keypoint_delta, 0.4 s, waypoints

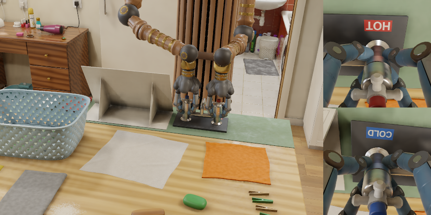R 139 833 1675, 1 100 0, 62 -1 -78, 29, tips 0 -24 177, 25 0 177, 0 25 177, -24 1 176. L 285 834 1643, 0 100 -1, 82 1 57, 29, tips 0 25 177, 24 3 176, -1 -23 176, -24 3 176. Base. Camera 899, 1 44 90, 100 -2 0

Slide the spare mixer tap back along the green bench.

R499500500507499489488500512t500529481i458500469m500458469r539499471 L498499500487499493512500510t500471481i461497472m501538472r540497471 B500500500
